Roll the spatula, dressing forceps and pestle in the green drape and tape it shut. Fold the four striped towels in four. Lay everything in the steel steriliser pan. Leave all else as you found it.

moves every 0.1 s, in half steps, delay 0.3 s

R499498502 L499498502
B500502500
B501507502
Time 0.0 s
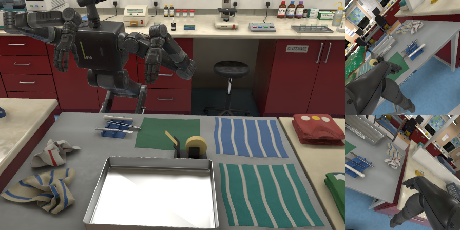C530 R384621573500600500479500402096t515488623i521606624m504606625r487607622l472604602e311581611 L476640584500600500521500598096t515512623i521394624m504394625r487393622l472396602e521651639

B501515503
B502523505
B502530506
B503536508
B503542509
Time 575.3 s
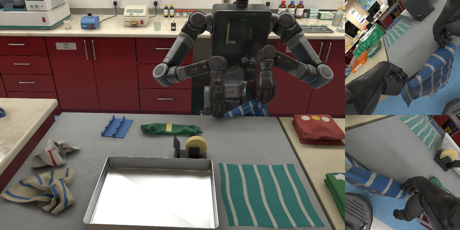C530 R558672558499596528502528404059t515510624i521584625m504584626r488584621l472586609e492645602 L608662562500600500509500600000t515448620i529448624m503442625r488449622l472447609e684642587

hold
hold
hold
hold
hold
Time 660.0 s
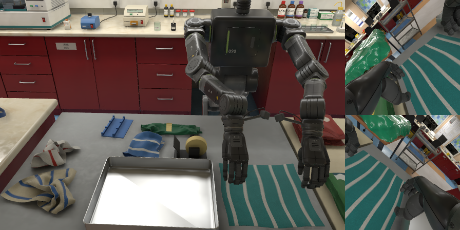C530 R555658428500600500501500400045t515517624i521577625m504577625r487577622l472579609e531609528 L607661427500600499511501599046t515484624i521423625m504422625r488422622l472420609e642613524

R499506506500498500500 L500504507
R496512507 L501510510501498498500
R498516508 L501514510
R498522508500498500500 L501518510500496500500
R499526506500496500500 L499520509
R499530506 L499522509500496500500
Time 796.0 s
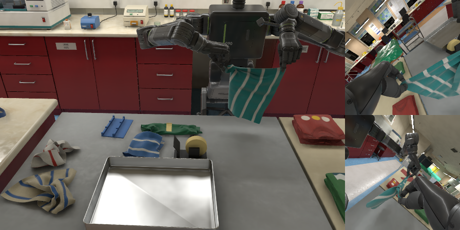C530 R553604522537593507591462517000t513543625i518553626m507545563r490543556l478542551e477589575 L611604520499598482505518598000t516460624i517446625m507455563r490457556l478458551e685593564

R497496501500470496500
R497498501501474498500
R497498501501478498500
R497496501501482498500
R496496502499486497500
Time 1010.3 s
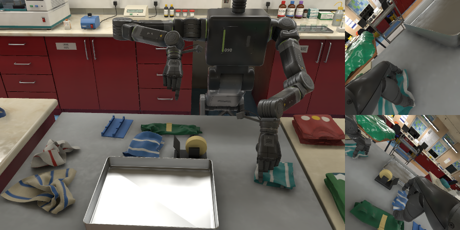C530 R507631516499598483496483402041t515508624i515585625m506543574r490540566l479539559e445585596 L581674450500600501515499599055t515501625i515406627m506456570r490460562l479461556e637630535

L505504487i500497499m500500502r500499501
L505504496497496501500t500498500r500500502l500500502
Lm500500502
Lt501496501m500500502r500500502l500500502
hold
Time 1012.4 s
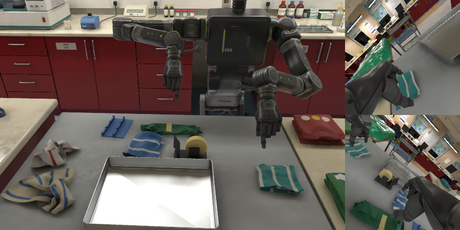C530 R507631516499598483496483402041t515508624i515585625m506543574r490540566l479539559e445584596 L581646463499599484506516599053t515501625i515409628m506456573r490460565l478461559e646629535

L480446558497510501500t500497500e501482491
L483454550497508501500t500497500i500503500e506470485
L487464539497506501500t500497500e508468486
L489474531499506502500t500497500
L493482519500504500500i500502500m500500499r500500499
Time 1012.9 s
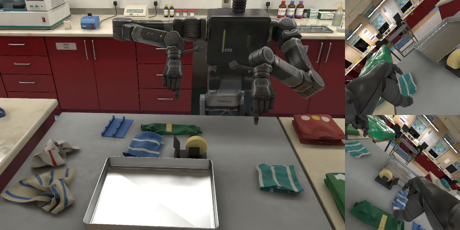C530 R507631516499598483496483402041t515508624i515585625m506543574r490540566l479539559e445585596 L576632477497598480514520597049t515497625i515410626m506456575r490460566l478461559e647627534

L498490511t500493500i500507500m500500497r500500498l501500499
Lt500501500i500499500m500501500r499500500l500500501
Lt500495500i500504500m500501500r500500499l501500500
Lt500502500i500497500m500500502r500500501l500500501
hold
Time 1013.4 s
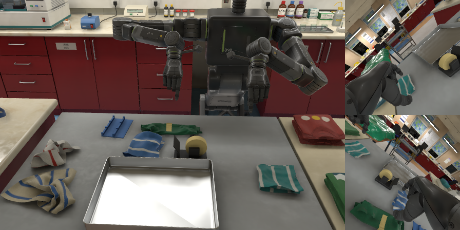C530 R507631516499598483496483402041t515508624i515585625m506543574r490540566l479539559e445584596 L573626484497598479518522596041t515492625i516416626m506456573r490460565l479461559e648623532

B500496500
B501490500
B501482500
B502475500
B502468500
B503462500
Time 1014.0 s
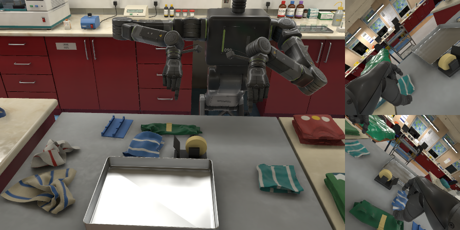C530 R505630516499598483496483402041t515508624i515585625m506543574r490540566l479539559e441585596 L572626484496598479518521596042t515492625i515414626m506456575r490460566l479461560e644623532

B503456500
B504451500
B504448500
B504444500
B504440500
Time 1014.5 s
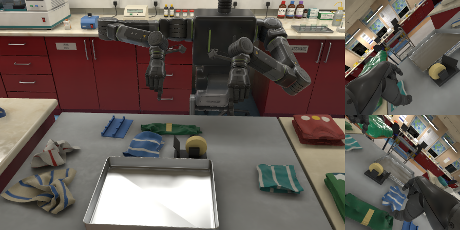C530 R487630516499598483496483402041t515508624i515585625m506543574r490540566l479539559e425585596 L554626483496598479518521596042t515492625i515414626m506456575r490460566l479461560e627623532

L499498502 B505439500
B505437500
B505438500
B504438500
B504440500
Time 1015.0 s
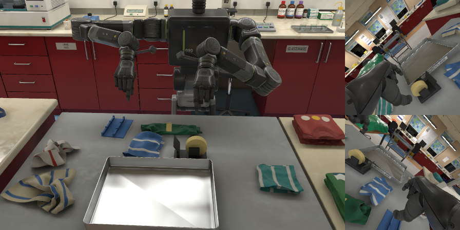C530 R453631515499598483496483402041t515508624i515585625m506543574r490540566l479539559e387585594 L519626482497598479518521596042t515492625i515414626m506456575r490460566l479461560e590623530

B504442500
B504446500
B504451500
B504455500
B503460500
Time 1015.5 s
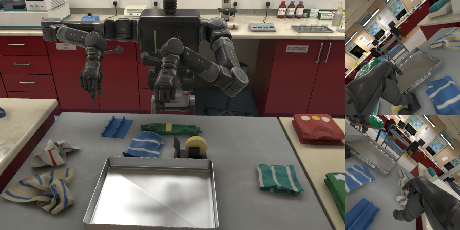C530 R423631514499598483496483402041t515508624i515585625m506543574r490540566l479539559e360584593 L489626481497598479518521596042t515492625i515414626m506456575r490460566l479461560e563623530

B502467500
B502473500
B502480500
B501487500
hold
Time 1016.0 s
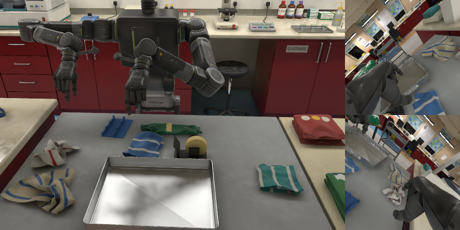C530 R398631513499599483496483402041t515508624i515585625m506543574r490540566l479539559e335584592 L464626480497598479518521596042t515492625i515414626m506456575r490460566l479461560e538623529

hold
hold
hold
hold
hold
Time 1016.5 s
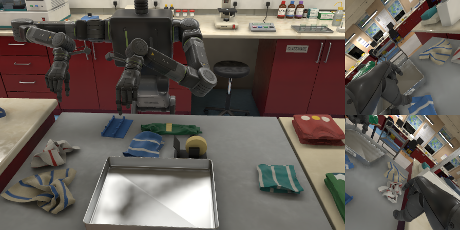C530 R393631513499599483496483402041t515508624i515585625m506543574r490540566l479539559e331584592 L460626480497598479518521596042t515492625i515414626m506456575r490460566l479461560e534623529

hold
hold
hold
L502498501501496503500
L499498502503492506500t500496500i500504500m500500498r500500499l500500499
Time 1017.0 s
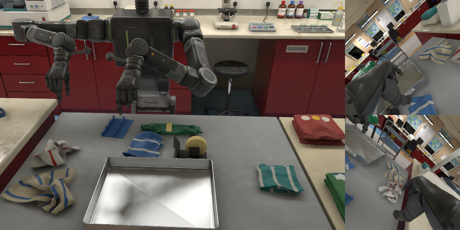C530 R393631513499599483496483402041t515508624i515585625m506543574r490540566l479539559e331585593 L460626480497598479518521596042t515492625i515414626m506456575r490460566l479461560e534623529

L499498502507486508500t500499500i500500499m500500499r500501500l500501500e493492496
L499500502509480512500t500498500i500501500r500500499e498482492
L497500501510476515500t500493499i500506499m500500499r500500498l501500499e497476489
L495502501512472519500t500501500i500501500m500500501r500499500l501500500e492480491
L493502500512468519500t500496500i500506500m500501500l500499500e489480491
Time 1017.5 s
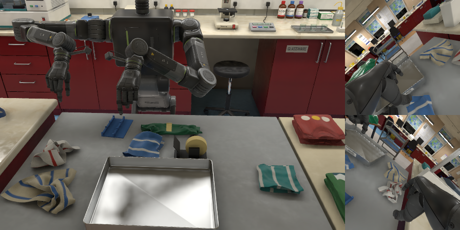C530 R394631513499598483496483402041t515508624i515585625m506543574r490540566l479539559e331584593 L459627480494598481512520597039t515490625i516416626m506456573r490460566l478461559e533623528

L492506502514468520500t500501500i500499500m500500501r500500501l500500501e486480492
L489506503514468520500e488482493
L488508505514470520500t499500500i500499500e486484492
L486508504512470519500e486484492
L486510504512468519500t500498500i500502500e485486494
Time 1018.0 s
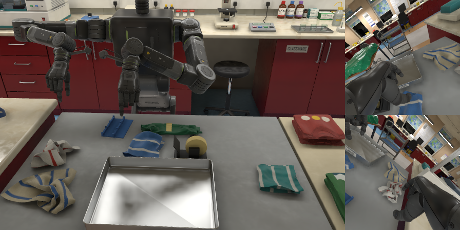C530 R394631513499598483496483402041t515508624i515585625m506543574r490540566l479539559e331584593 L457628480484598488486510599033t515487625i516421625m506457574r490459566l479461559e532618526

L485510505514468520500t501495500i500505500l500500499e484486495
L485510505514468520500t500498500i499502500l500500499e486488496
L484512504512470519500t500496500i500504500e486488496
L483514506512470519500t500501500i499500500l500500501e486490496
L483514506518470517500t500499500e482486494
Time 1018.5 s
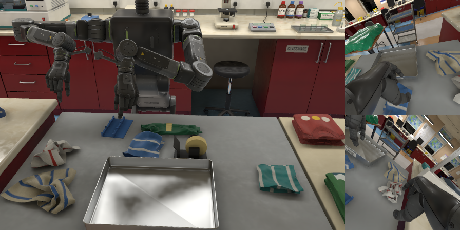C530 R394631513499598483496483402041t515508624i515585625m506543574r490540566l479539559e331584593 L453630481470595493460494591031t515485625i516421625m506456574r490460566l479461560e528614525

L481514505523474516500i500501500e478484494
L478516506527476513500t500495499i501505499m500500499l501500499e475482495
L475522507528476511500t500498500i500502500m500500501l501500500e472484496
L473526507529478510500t500497500i500503500m499500500e471484497
L472528509531478511500t500493499i500507499m500500498r500500498l500499498e470488499
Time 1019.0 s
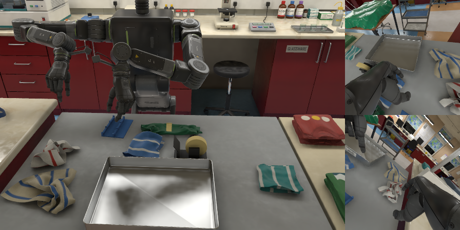C530 R394631513499599483496483402041t515508624i515585625m506543574r490540566l479539559e331584592 L447634482457590497441475576028t515483625i515423625m506457574r490460566l478461560e525611524

L469530510530478512500t500499500i500501500m500499500r500500501l500499500e470490499
L469534510530476512500t500495499i500505499m500500499r500500499l500500499e469494501
L466536511528478511500t500502501i500498501m500500502r500500501l500501501e465504505
L465538512529478510500t500501501i500500501m500500501e464506507
L467536513526480511500t500498500i500502500e467502504
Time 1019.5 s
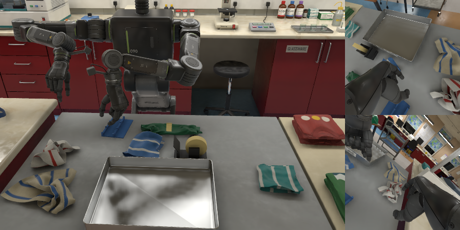C530 R393631513499599483496483402041t515508624i515585625m506543574r490540566l479539559e331584592 L440641484448585510431452554018t515477624i515430625m506457573r490460565l479460559e518608523

L473530510523484509500t500499500i500501500e476494502
L483520506517488507500e483492502
L487514506511490504500t500501500e487496502
L494506506e493498500
L498502503502498501500
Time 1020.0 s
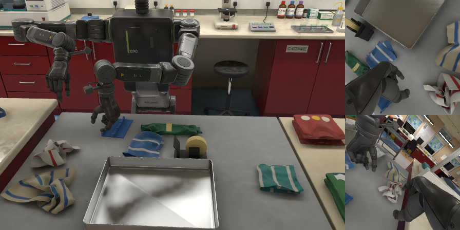C530 R393631513499599483496483402041t515508624i515585625m506543574r490540566l479539559e331584592 L431650487439577518429436529018t515476624i515430625m506457574r490460566l479461559e510608524

L502498501
hold
hold
hold
hold
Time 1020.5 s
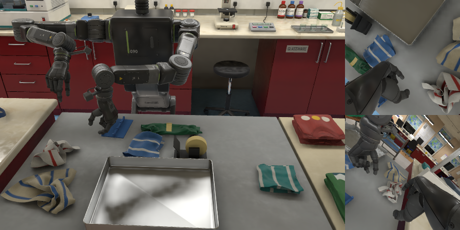C530 R394631513499599483496483402041t515508624i515585625m506543574r490540566l479539559e331585592 L429652488436574520429433522019t515477624i515429625m506457574r490460566l479461560e509607524

hold
L503496502
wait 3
L502498504
L504498505 B500499500
L509498505 B501497500
L511498504 B502495500
L513498505 B502494500
L517498507 B503492500
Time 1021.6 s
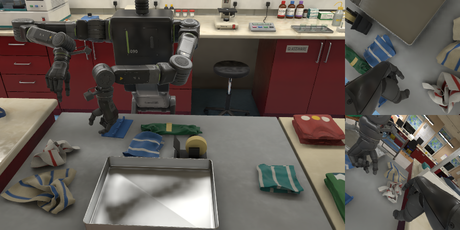C530 R393631513499599483496483402041t515508624i515585625m506543574r490540566l479539559e331585592 L429652488436574520429433522019t515477624i515429625m506457574r490460566l479461560e509608524

L523498509 B504490501
L526498508 B504489501
L527498509 B504488500
L531498511 B505487500
L531498513 B505486501
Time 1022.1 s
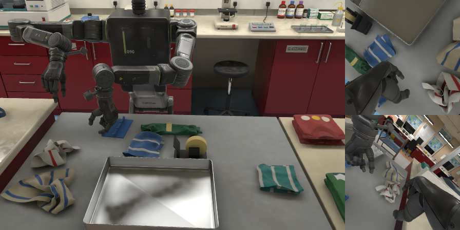C530 R389631511499598483496483402041t515508624i515585625m506543574r490540566l479539559e327585591 L429652488436574519429433522019t515477624i515429625m506457574r490460566l479461560e509609522

L534498513500502500500 B505485501
L534498513 B506485500
L534498513 B506485500
R502498501 L534498513 B505485501
L534498513 B505485501
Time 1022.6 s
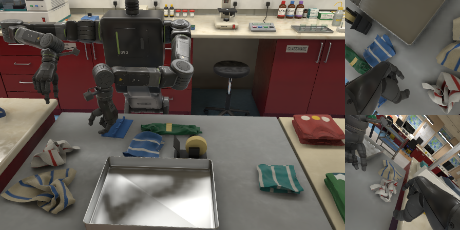C530 R382631509499599483496483402041t515508624i515585625m506543574r490540566l479539559e320585589 L429652488436574520429433522019t515477624i515429625m506457574r490460566l479461560e510611520

L531498513 B505486500
L531498511e529498503 B505487500
L529498510 B505488501
L527496509 B504489501
L523500509 B503491500
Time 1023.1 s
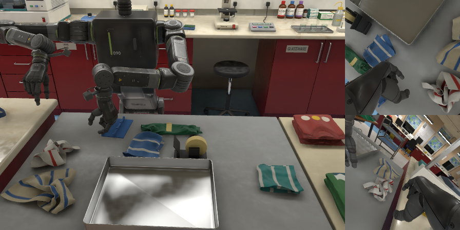C530 R374631506499599483497483402041t515508624i515585625m506543574r490540566l479539559e312585586 L428652488436574520429433522019t515477624i515429625m506457574r490460566l479461560e510613518

L518498508 B503492500
L517496507 B502494500
L511496504 B501496500
L507498504 B501498500
hold
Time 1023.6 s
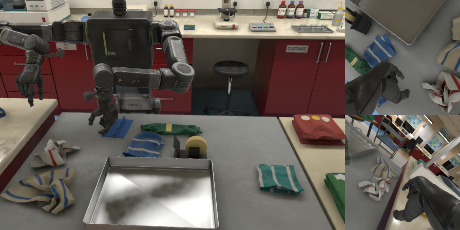C530 R369631504499599483497483402041t515508624i515585625m506543574r490540566l479539559e306584584 L429652488436574519429433522019t515477624i515429625m506457574r490460566l479461560e511613517

hold
hold
hold
R503498499 L497500498500502500500
R507498495498498499500t500501500i500499500 L492504491500504500500t500499500i500501500
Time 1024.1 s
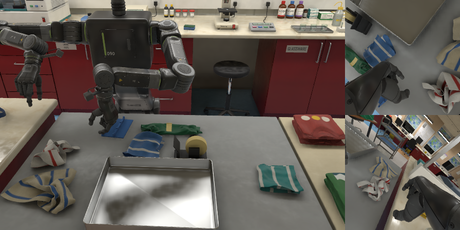C530 R368631504499599483497483402041t515508624i515585625m506543574r490540566l479539559e305584583 L429652488436574520429433522019t515477624i515429625m506456574r490460566l479461560e511613517

R511500488497494501500 L484510484500506500500
R513502485496492500500t500502500i500498500 L479514481498508499500
R515502481496492500500t500505500i500496500 L472518477498512499500
R516504479494490499500t500502500i500498500 L467522474498514499500
R517504478494490499500t500503500i500497500 L466526476500514500500t500495499i500505499m500500499r500500499l500499499
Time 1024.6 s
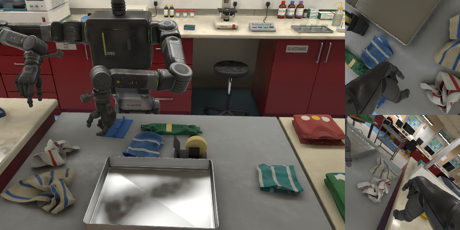C530 R369631501500598481500481402040t515509624i515584625m506543574r490540566l479539559e305584582 L426654485437575522430433525018t515476624i516430625m506457574r490460566l479461560e507613517

R517508478494490499500t500507500i500492500m501500498r500500498l500501498 L465528480498514499500t500499500i500502500m500500501r500500501l500499500
R519508479493490500500t500501500i500499500m501500500r500500501l501500500 L465530489498514499500t500497499i500504499m501500500r499500500
R517508478493488500500t500505500i500495500m500500499r500500499 L466530494498514499500t500501500i500499500m500500501r500500501l500500501
R517508478494488499500t500499500i500501500m500500501r500500501l500500501 L466532499498514499500
R516510479494490499500t500501500i500499500 L468532503498514499500
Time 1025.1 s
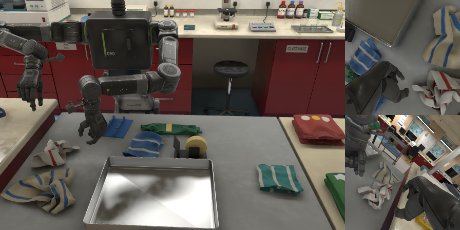C530 R373633495502597477508477403030t515516624i515577625m506543573r490540565l479539558e307584577 L417661480441575529433434534014t515473624i516433625m506457574r490460566l478460559e495613516

R516510479494490499500i500501500 L470530504498512499500t500501501e464496502
R517512482494490499500t500502500i500499500 L477526503498510499500i499500500e470486499
R516510479494490499500t500504500i500495500 L483520502498506499500t500497500i500503500m500500499r500500499l501500499e476484498
R515512481493490500500t500502500i500498500 L489514503498504499500t500499500i499500500m500500499l501500500e481490501
R515512481494490499500t500503500i500497500 L493508505m500499500e487496502
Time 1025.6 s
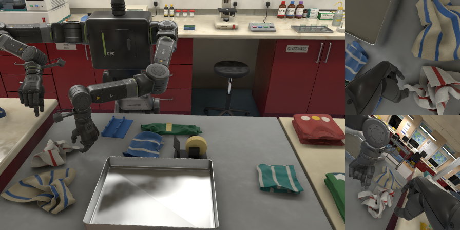C530 R377636490505596473516472405029t515516624i515577625m506543574r490540566l479539559e307585574 L410668480445576535436435541015t515475624i516432625m506457575r490460566l478461560e487614517

R516514484496490500500t501507499i501493499m500500498r500500498l500500499 L495502504t500501500i500499500m500500501
R514516483496490500500t500501500i500498500m499500500r499500500l501500500 L497502505
R514516483496490500500t500504499i500495499m500500499r500500499l501500500 L497500505
R514518483495490497500t499499500i499502500m500500501r500500501l500500501 L494500506
R513520485495490497500t500500501i499500500 L489498507
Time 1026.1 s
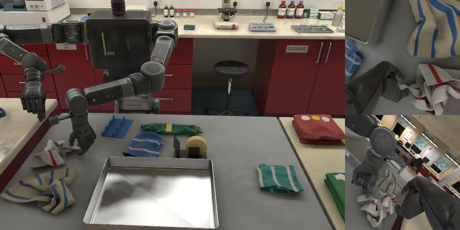C530 R380639485508595469523468408019t516523624i516570625m506543573r490540565l478539559e309586570 L407671480447577536436436543014t515474624i515432625m506456574r490460566l479461560e484612517

R513522485496490500500t500501500i500498500 L486498508
R513522485496490500500t500501500i500499500 L482496511
R513524485496492500500t500503500i500498500 L481498512
R512526486495492497500t500507499i500495499m500500498r500500498l501500498 L482498515
R515526486495490497500t500499500i500501500m500500501r500501500l501500500 L487498515
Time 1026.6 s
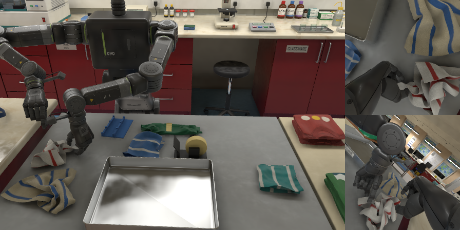C530 R383645480512594467531465412018t515523624i515569625m506543574r490540566l478539560e310588566 L404672481447577536436436543015t515474624i515432625m506457575r490460566l479461560e482612517

R512526486497490498500t500503500i500497500m500501500r500500499l500500499 L493498517i500501500
R511524488496492500500t500499501i500501501m500501502r500500501l500500501e505510487 L499498513t500496499i500503499m500500499l500500499
R509520492496494500500t500501500i500499500 L505498512t500499500i500501500l500501500
R507516495496494500500t500506499i500494499m500500499r500500499l500500499 L507498508t500497500i500502500
R505510496498496499500t500502500i500498500m499500500r500500501l501500500 L508496507t501493499i501506499m500500498r500500498l500500498
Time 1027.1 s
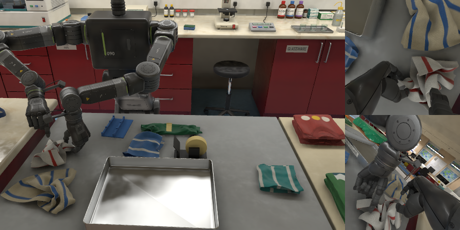C530 R386652476516592465537461416014t515527624i515567625m506543573r490540565l479539559e312592562 L400672485447577535436436543014t515474624i516432625m506457575r490460566l479461560e479613518

Rt500505499i500495499m500500499r500500499l500500499 Lt501487497i501512497m500500497r500500497l501500497
R503500502t500497501i500502501m500500501r500500501l500500501 Lt499503501i499498501m500500501r500500501l500500501
Ll500500502
hold
hold
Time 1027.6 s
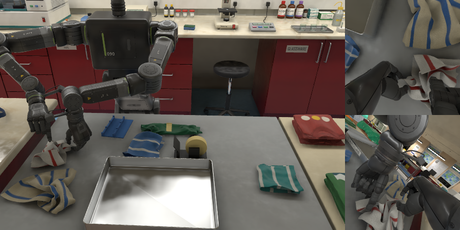C530 R387655475518591463540459418008t515531624i515564625m506544573r490540565l479539559e313594560 L401672486447577535436436543000t516464623i516441624m506457572r490460564l479461558e481613518

hold
R504500500 L504498505
R505504499 L506496506t501500500i500501500
R507508495 L508496507
R508512493 L508496507t500497500
R509516492 Li500502500
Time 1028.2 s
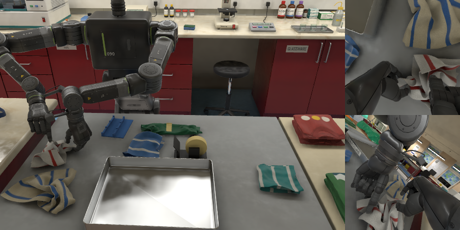C530 R388656475518591464540459418012t515528625i515566626m506544574r490540566l478539560e313594560 L402672486447577536436436543012t514473625i515434626m506457574r490460566l479461560e481613518

R510520490 L505500503t500496500i500504500
R510522490 L504502500t500495499i500505499
R510522490 L505502499t501491497i501509497m500500497r500499498l500499498
R509522492 L505500499t500499500i500501500m499500500r499500500l501500500
R509522492 L505500499t500497499i500503499m499500500r499500500l500500499
